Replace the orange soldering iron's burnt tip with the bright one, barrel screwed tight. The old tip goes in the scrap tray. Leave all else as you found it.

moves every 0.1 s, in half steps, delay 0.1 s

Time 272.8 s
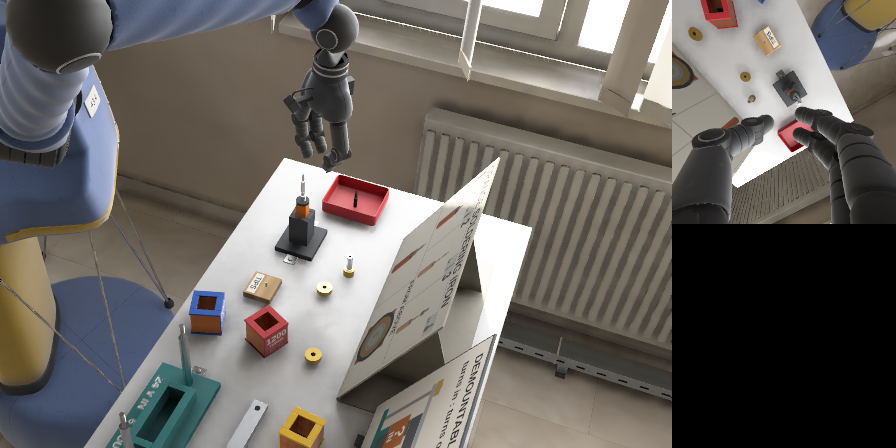C544 R511732534497600505430494571026t500475677i515523678m485523678e426624464

R541544461500412496500
R533556468501410494500
R527564474500408493500
R521568480499406495500
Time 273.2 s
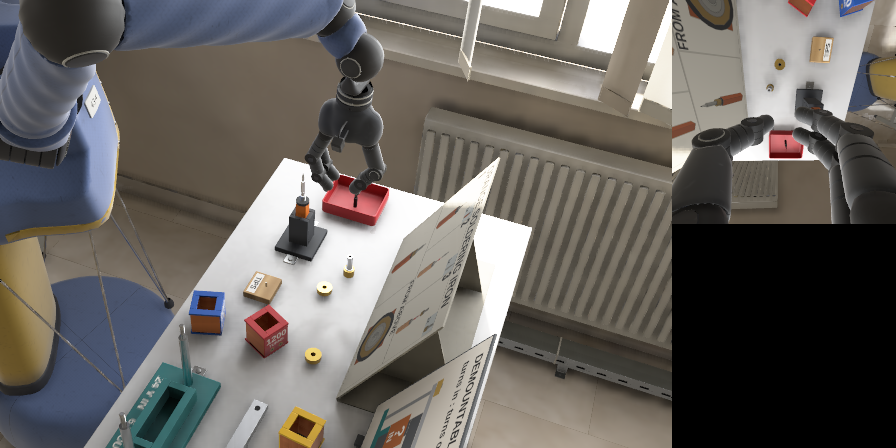C544 R519742527497600504402496521026t500475677i515523678m485523678e431624467

R515570486500406496500e532516505
R510572492500408496500e538540478
R504566493500410496500e546572446
R500558496500414496500e546584437
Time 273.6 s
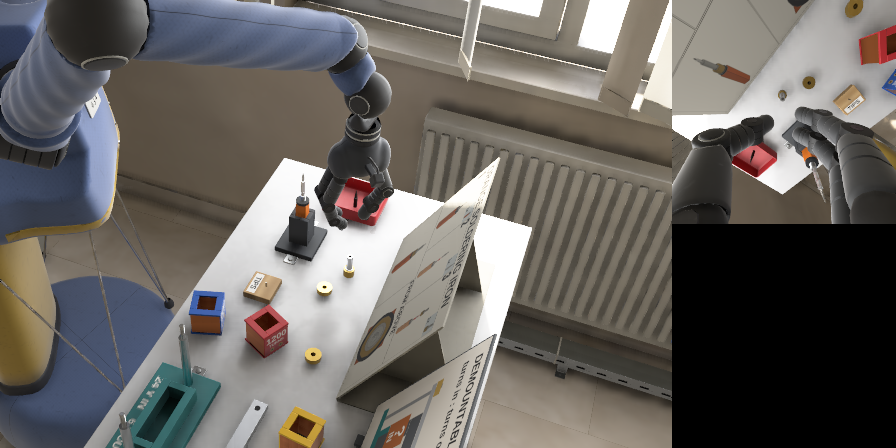C544 R523759524498600501416499446026t500475677i515523678m485523678e439632463

R499550497500418496500e534558462
R499540502499422497500e522528490
R497528505499428497500e522534485
R498520503498438499500e517532482
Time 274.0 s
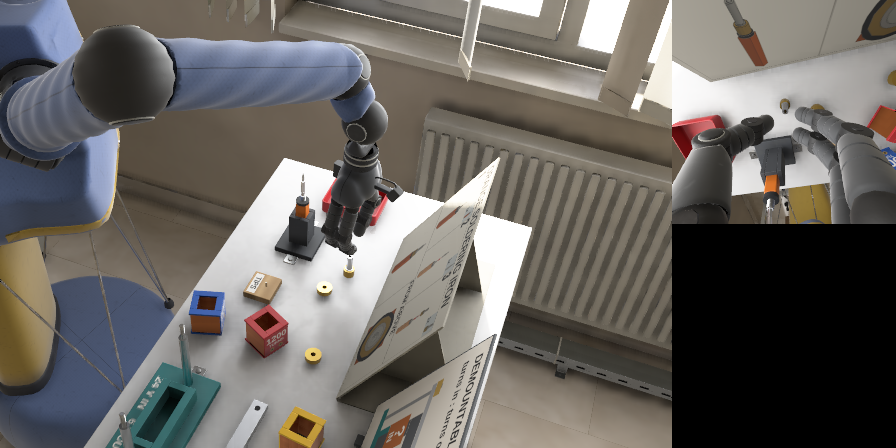C544 R523768523499600500455500411026t500475677i515523678m485523678e445641458

R497516501500446500500
R497508501500462500500
R496500502501482498500
hold
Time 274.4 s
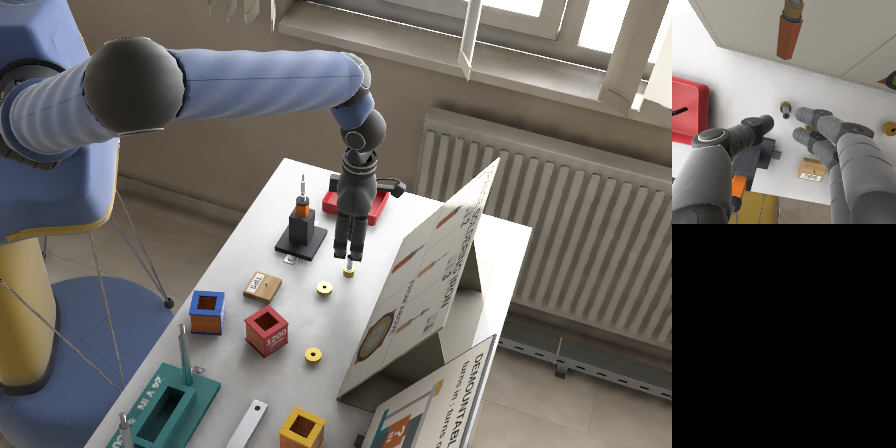C544 R523772523500600500487500401026t500475677i515523678m485523678e445642458

hold
hold
R502508501
R502522501
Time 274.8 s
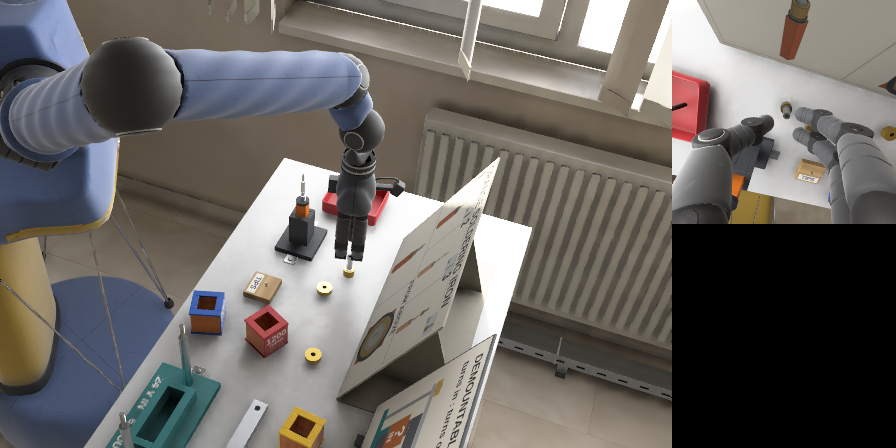C544 R523773523500600500488500401026t500475677i515523678m485523678e446642457

R500540500
R497550501
R499548502
R497538501
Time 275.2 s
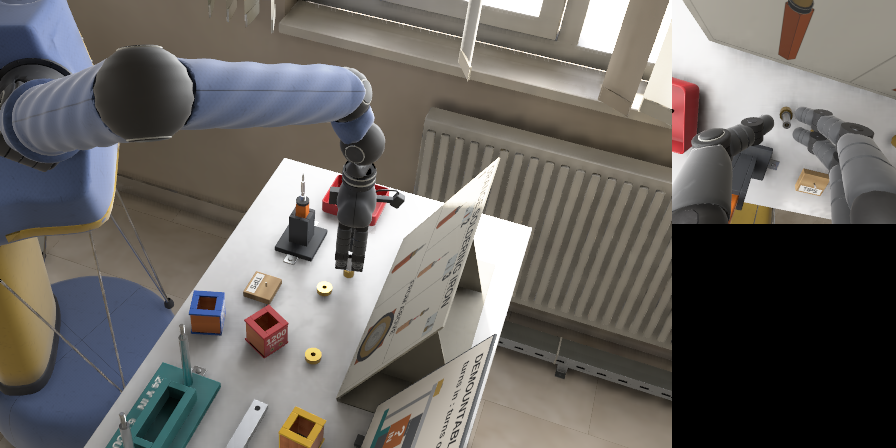C544 R524783523500600500488500401026t500475677i515523678m485523678e451646458

R497524501
R496514502
hold
R499500502
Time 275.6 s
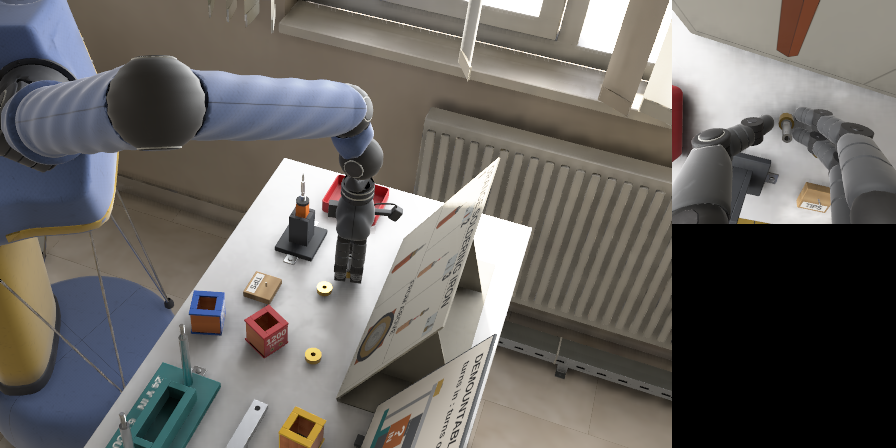C544 R523787523500600500488500401026t500475677i515523678m485523678e452648457

hold
hold
Rt500504500i500496500m500496500
Rt500505500i500495500m500495500
Rt500505500i500495500m500495500
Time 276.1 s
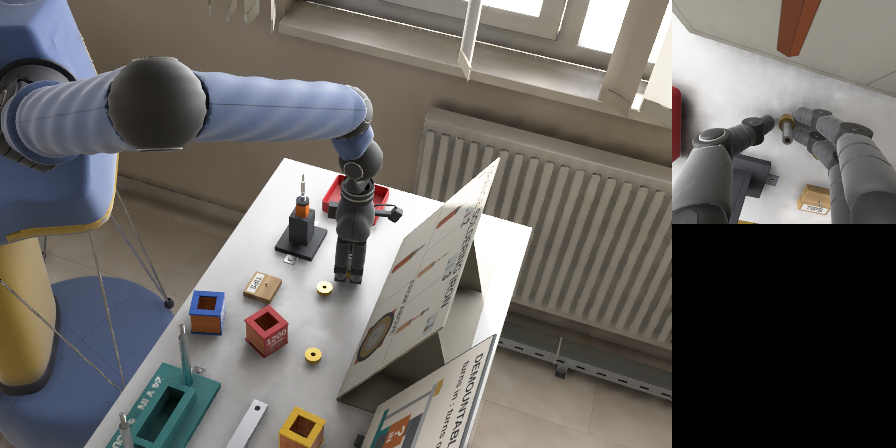C544 R524787523500600500488500401018t500479677i515520678m485520678e452648457

Rt500505500i500495500m500495500
Rt500505500i500495500m500495500
Rt500501500i500495500m500499500
Rt500499500i500495500
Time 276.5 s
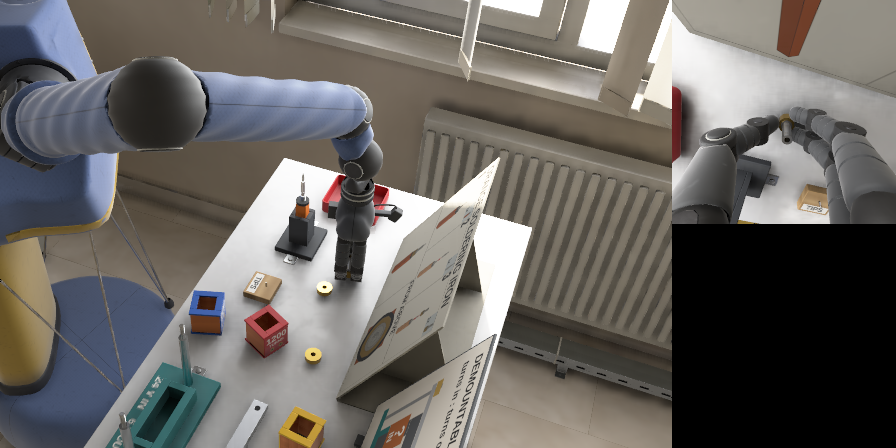C544 R524787523500600500488500401012t500482677i515515678m485518679e452648457

Ri500498500
Rt500508497i500497498m500494498
Rt500513495i500495497m500491497
R499494502t500511496
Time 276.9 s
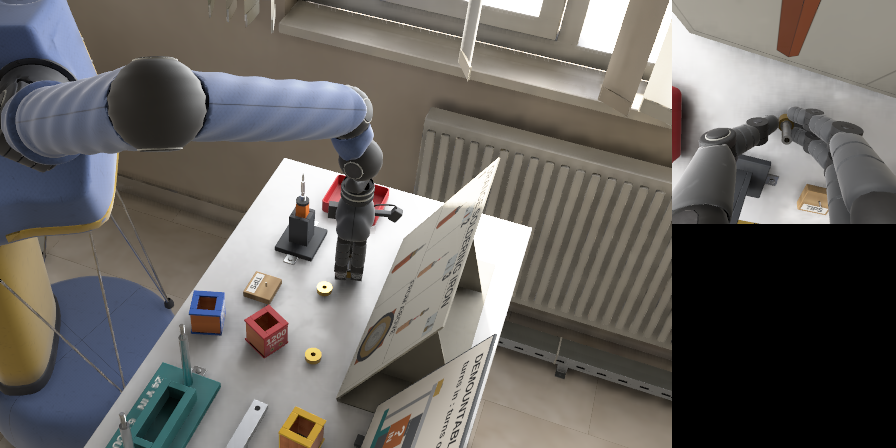C544 R524787523500600500488500401009t500483676i515513678m485517678e452648457

R499486502t500510497i500494498m500491497e500504496
R497474501i500493498m500490497e495498497
R497456501t500510496e487490499
R496440502i500493497m500490496e480482502
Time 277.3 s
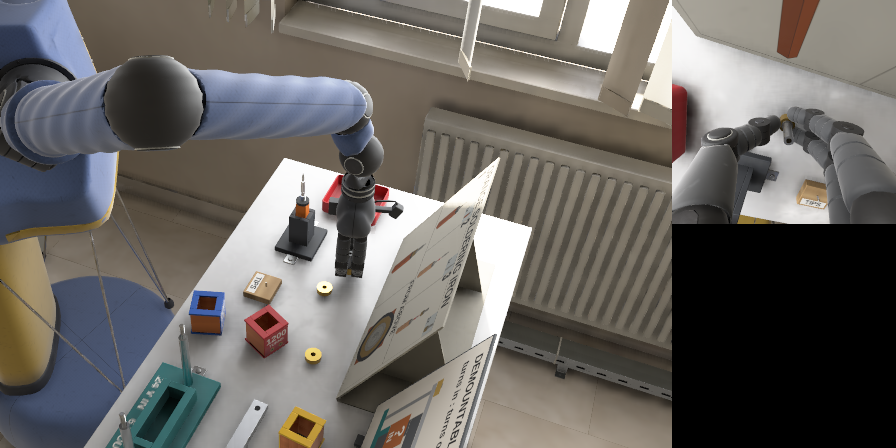C544 R524781523500600500488500401009t500484676i515513678m485517678e450647457

R495424504e474472505
R494412506t500511495i500492497m500489496e470466508
R493402508t500512495i500492497m500489496e465462512
R489398510t500514494i500491496m500488495e462462513
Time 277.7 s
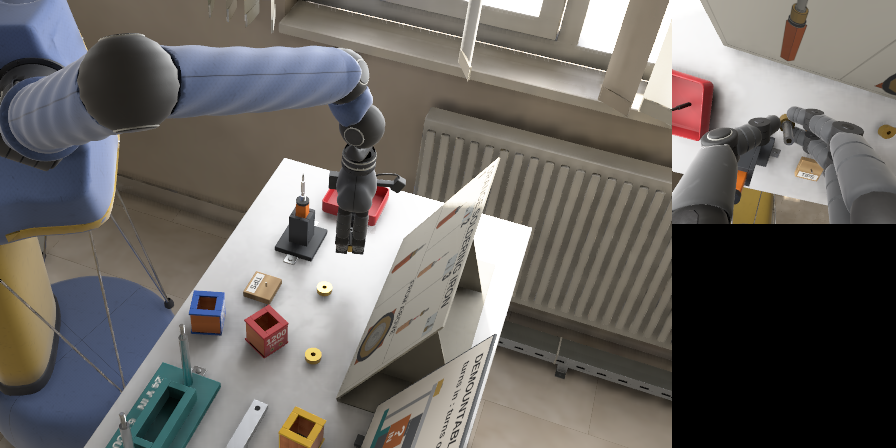C544 R523764524501600501488501401008t500484676i515513678m485516678e442639458

R484396516497500501500t500513494e463460515
R479396520e464460518
R474400524e464460518
R468406530
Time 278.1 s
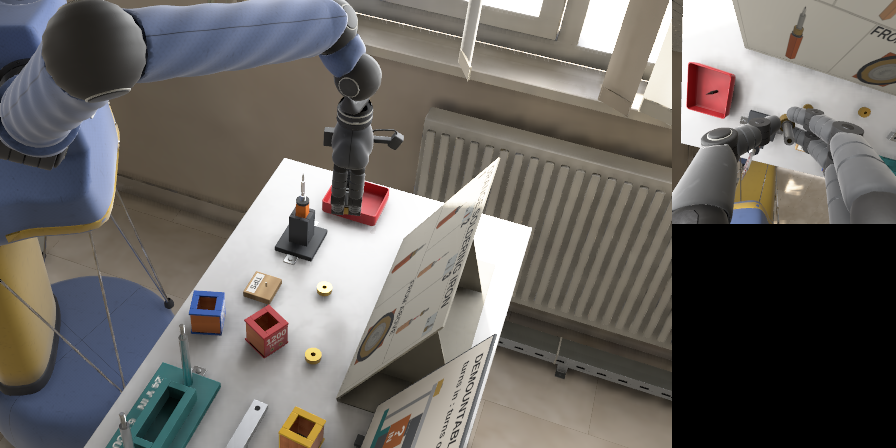C544 R519742527501600500488500401008t500485676i515513677m485516678e433630461

R459414539
R449426547
R440450555
R436482558
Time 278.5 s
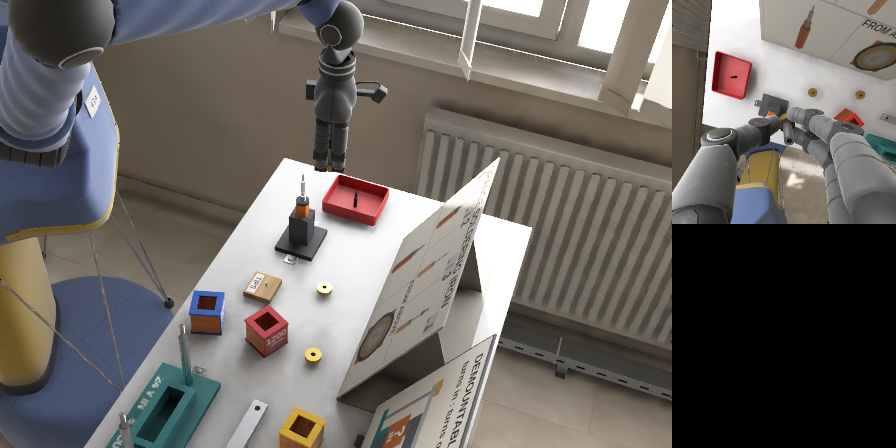C544 R506727539501600499488500401008t500485676i515513677m485516678e424622465

R449514547
R464536534e518518485
R477544519
R488540509
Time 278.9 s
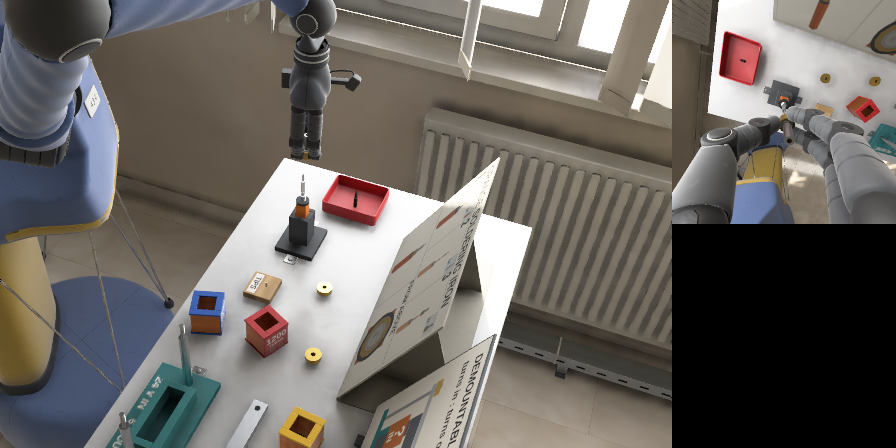C544 R500735544500600499488499401008t500485676i515513677m485516678e426623465

R494528506
R495518504
hold
R497500501501500498500
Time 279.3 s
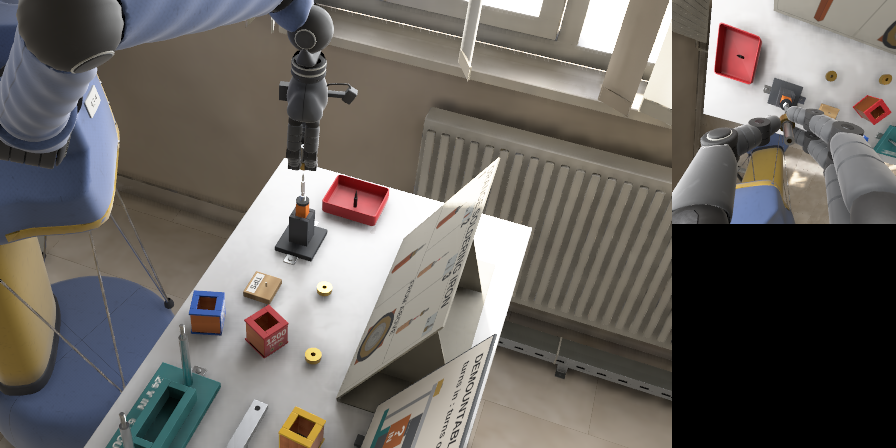C544 R500738545500600500488500401008t500485676i515513677m485516678e428625464

hold
hold
R499504502497500501500e516510500
R497514501494500503500e532518500
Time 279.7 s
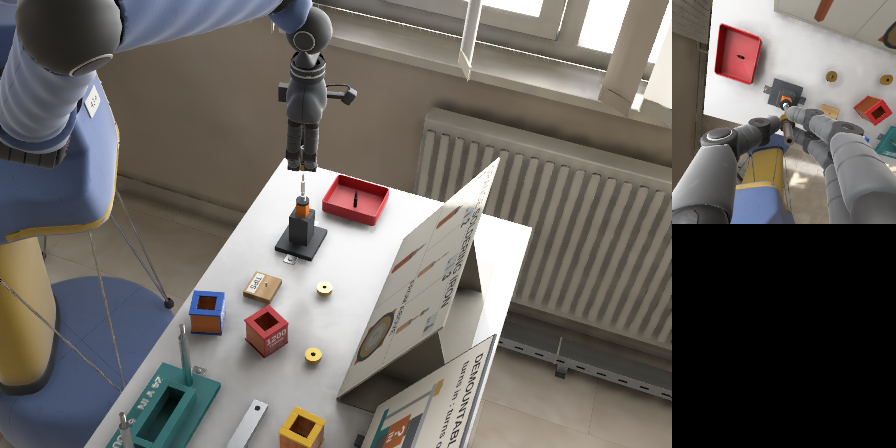C544 R500740545500600499488499401008t500485676i515513677m485516678e429626464

R497526501494500503500e541526496
R498532503495500504500e537524496
R497532501
R496524502
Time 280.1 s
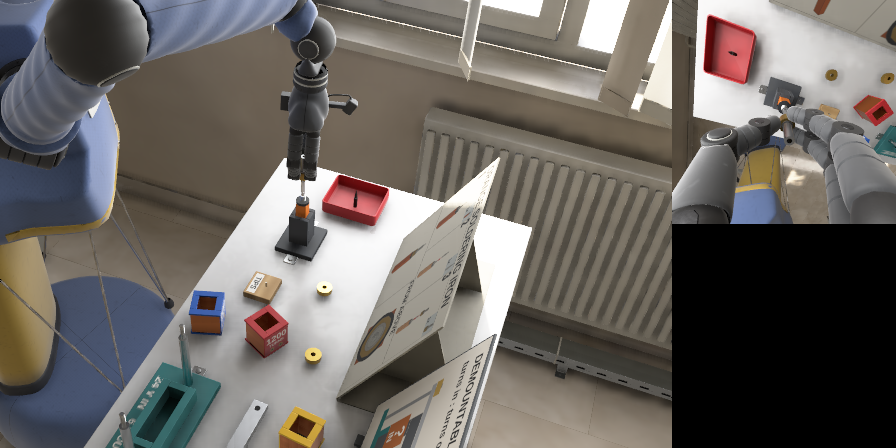C544 R500746544497600496488495401008t500485676i515513677m485516678e436629464

R496516502
R496510502
hold
hold
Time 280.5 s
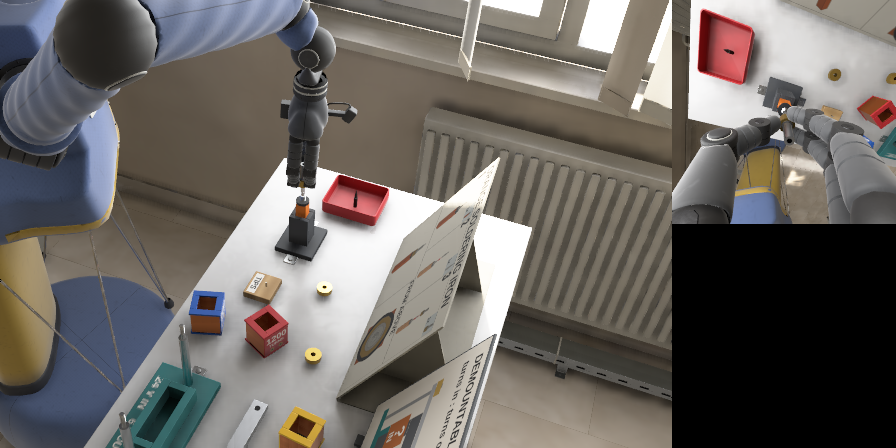C544 R499749545497600496488495401008t500485676i515513677m485516678e438630464

hold
R497498501
R499500502
R499502502
R499502502
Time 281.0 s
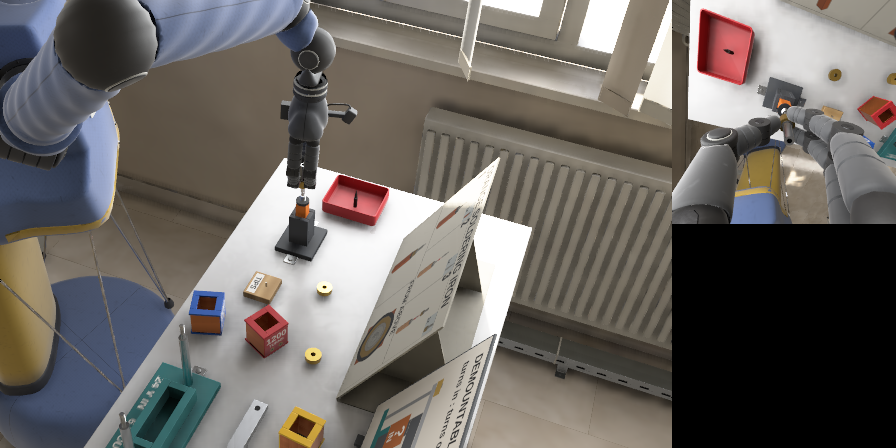C544 R500750545498600496488495401008t500485676i515513677m485516678e438631464

R497504501
R497504501
R496504502
R496506502
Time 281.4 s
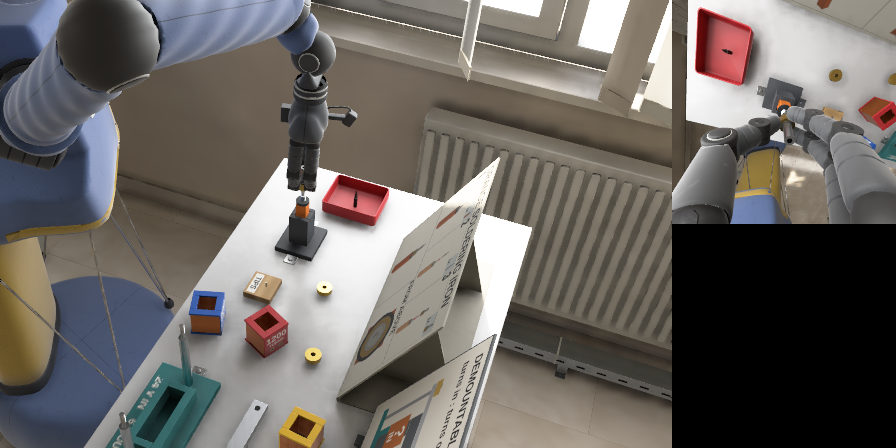C544 R500751545498600496488495401008t500485676i515513677m485516678e439631464

R499496502
R499496502
hold
hold
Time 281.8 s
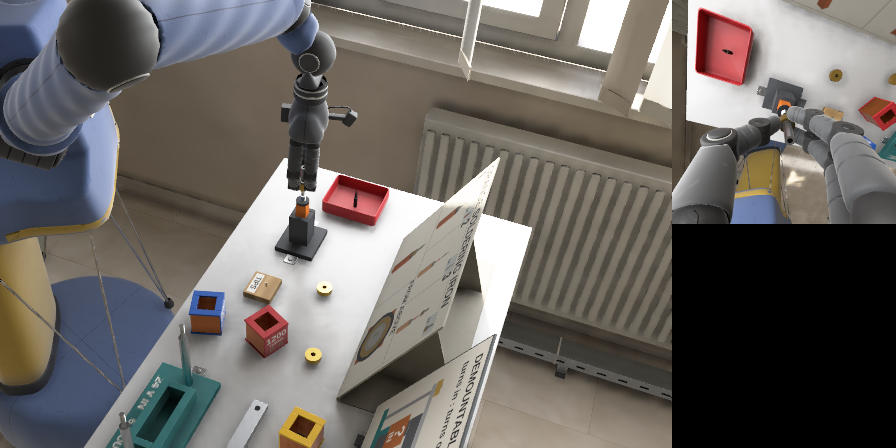C544 R500751545498600496488495401008t500485676i515513677m485516678e439631464

hold
hold
R496496502
R496494502
R498492503
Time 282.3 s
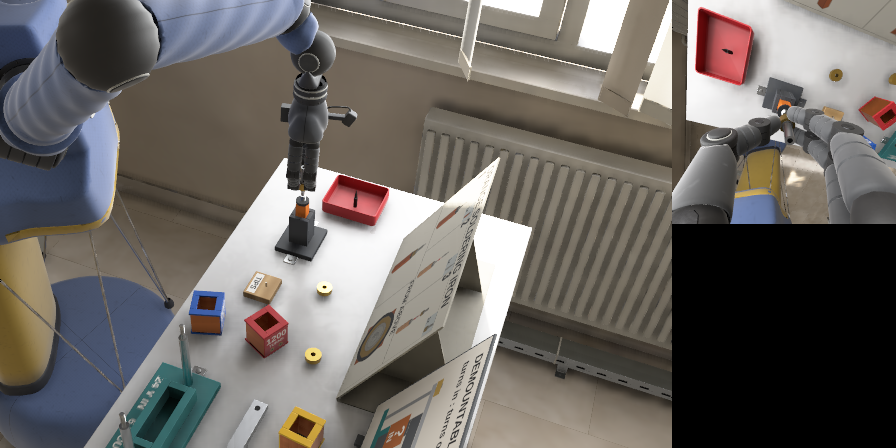C544 R500750545498600496488495401008t500485676i515513677m485516678e438631464

hold
R499498502
R497502501
R497502501
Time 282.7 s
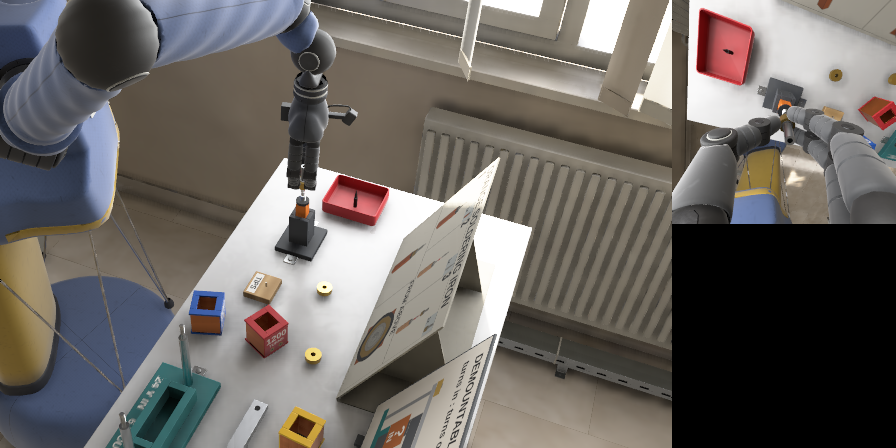C544 R500750545498600496488495401008t500485676i515513677m485516678e438631464

R496504502
R498506503
R499508502
R499508502
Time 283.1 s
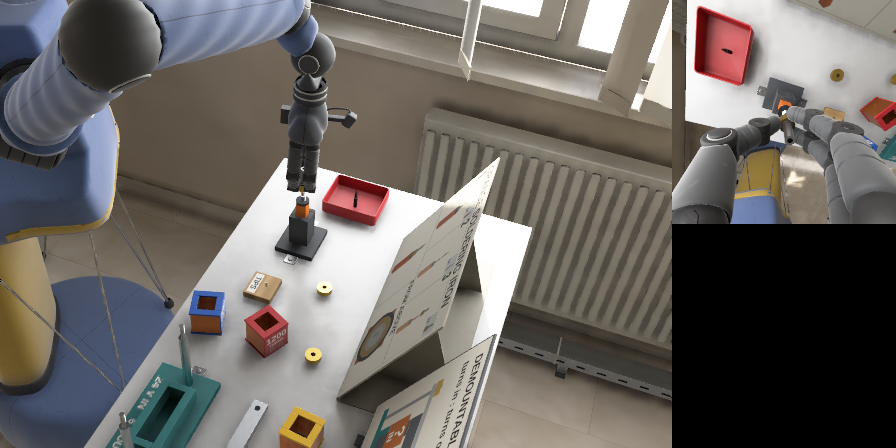C544 R500752545498600496488495401008t500485676i515513677m485516678e439631464

R499508502
R499506502
R497506501
R496508502
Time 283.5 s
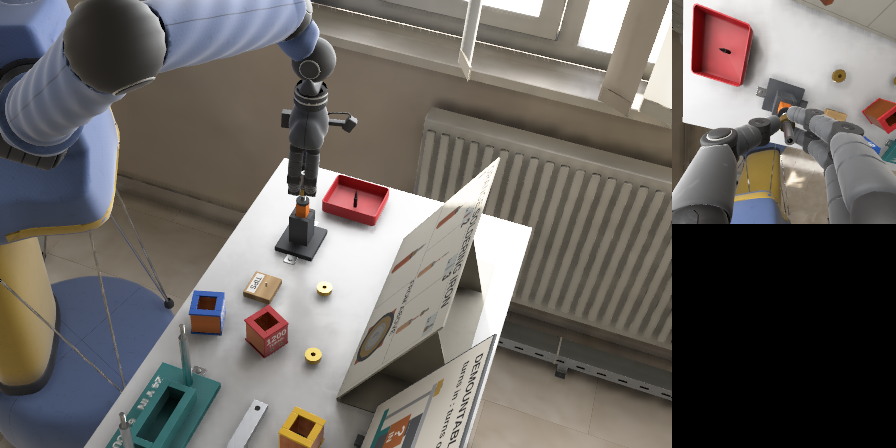C544 R500755545498600496488495401008t500485676i515513677m485516678e440632464

R496508502t500512495i500490496m500487495
R499506502
R499506502
R496506502
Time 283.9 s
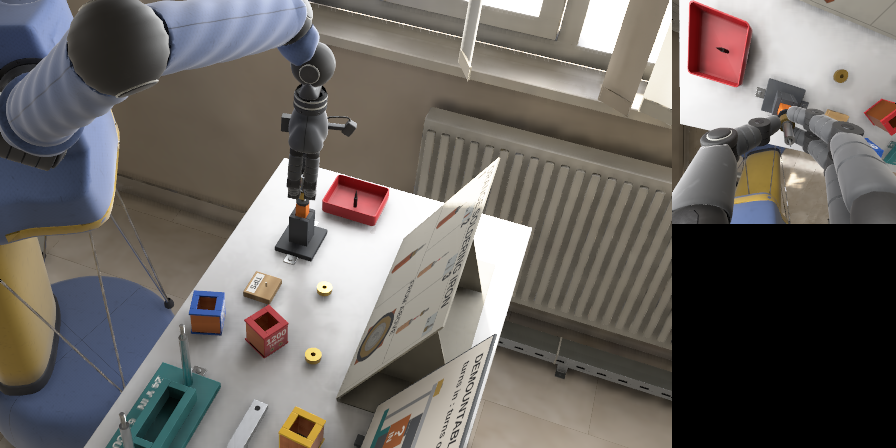C544 R500757545497600496488495401008t500485676i515513677m485516678e442633464

R496504502
hold
hold
R497498501505512496500
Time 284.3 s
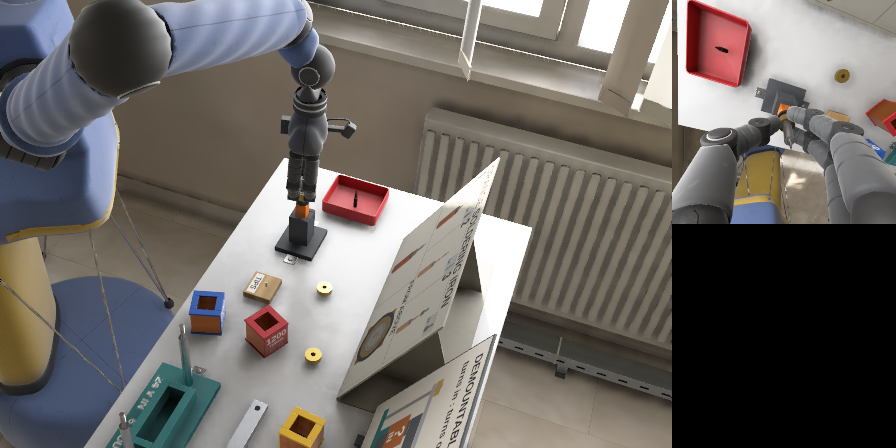C544 R500757545498600496488495401008t500485676i515513677m485516678e442633464

R498498499509526493500
R499498497506542494500e494528466
R500498500501558498500e509528477
R501498503500578500500e516530481
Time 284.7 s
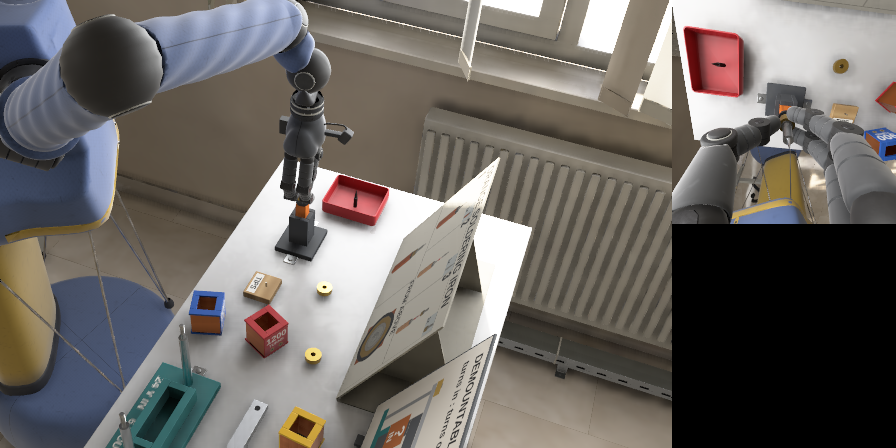C544 R500757544500600500452500412008t500484676i515513677m485516678e441638458

R502498501500592500500
R501498498501596498500e506520485
R498498499499598497500
R498498499498598499500e506516490
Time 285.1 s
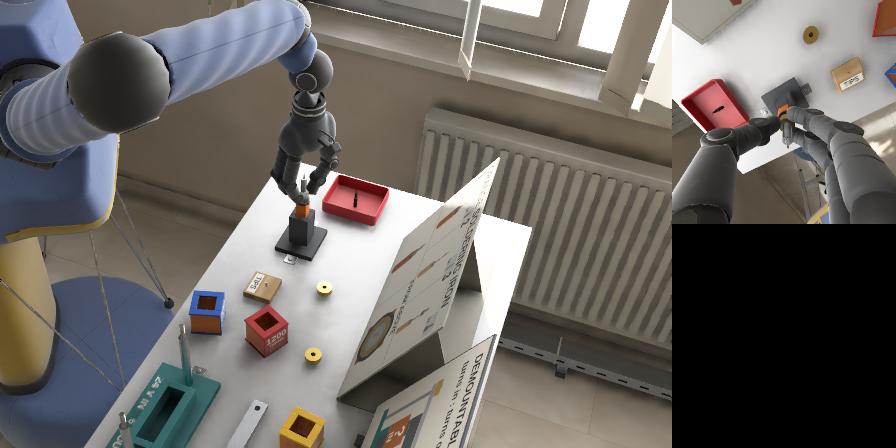C544 R500757544500600500409500458008t500484676i515513677m485516678e442641456

R498498499498598499500
R499498497498598499500
R497498498499598497500e504518486
R497498498501598498500
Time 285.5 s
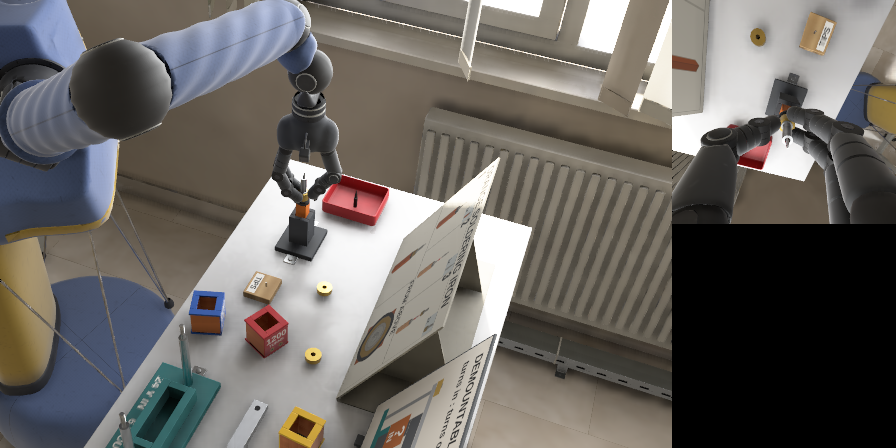C544 R500758543500600500405500530008t500484676i515513677m485516678e443643455

R497498498500596500500
R496498500498594499500e504512493
R495498501498594499500
R496498500500594500500
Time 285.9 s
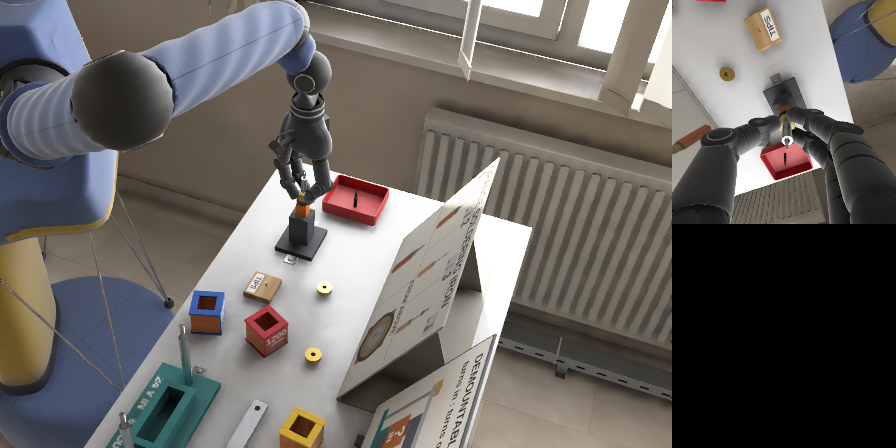C544 R500758543500600500448500585008t500484676i515513677m485516677e443645453

R496498500500594500500e503512490
R495498501498594499500
R495498501498594499500e507514492
R495498504498594499500
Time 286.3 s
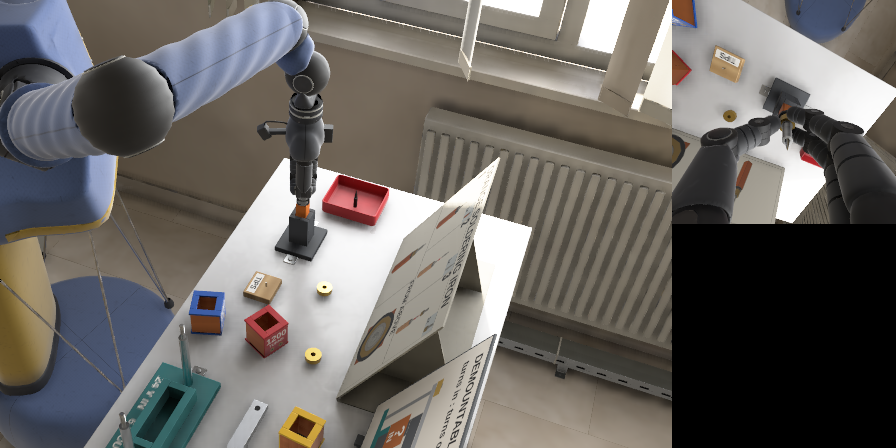C544 R499758543500600500516500599008t500484676i515513677m485516678e444647452

R495498504500594500500
R495498504500592500500e502512492
R495498504498594499500
R497498505498594499500e506512494
